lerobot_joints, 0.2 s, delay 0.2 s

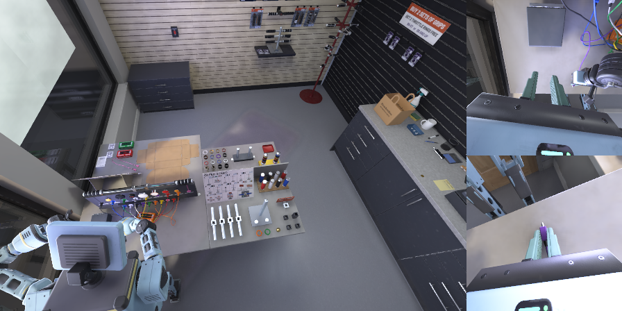R joints 90 -15 -115 59 -55 71 72, 284 147 16, -62 9 -78, 14 99 0, 12. L joints 132 67 -112 122 -86 81 -138, 412 316 246, 8 -2 -100, -19 -98 0, 26. Torso joints 466. Base. Camera -70 -601 1642, 56 -11 -82, -15 -99 3
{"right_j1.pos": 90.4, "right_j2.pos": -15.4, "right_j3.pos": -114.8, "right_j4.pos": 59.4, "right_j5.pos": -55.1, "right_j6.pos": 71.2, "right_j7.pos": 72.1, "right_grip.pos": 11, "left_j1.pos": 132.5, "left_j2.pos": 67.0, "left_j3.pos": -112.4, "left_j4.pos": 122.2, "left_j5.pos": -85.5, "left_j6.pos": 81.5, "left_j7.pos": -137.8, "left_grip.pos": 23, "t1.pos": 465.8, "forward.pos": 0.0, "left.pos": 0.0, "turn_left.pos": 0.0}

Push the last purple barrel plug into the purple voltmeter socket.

{"right_j1.pos": 92.3, "right_j2.pos": -15.1, "right_j3.pos": -113.9, "right_j4.pos": 60.6, "right_j5.pos": -54.7, "right_j6.pos": 73.3, "right_j7.pos": 70.8, "right_grip.pos": 0, "left_j1.pos": 132.5, "left_j2.pos": 66.9, "left_j3.pos": -112.3, "left_j4.pos": 122.3, "left_j5.pos": -85.5, "left_j6.pos": 81.6, "left_j7.pos": -137.7, "left_grip.pos": 23, "t1.pos": 465.8, "forward.pos": 0.0, "left.pos": 0.1, "turn_left.pos": 0.0}
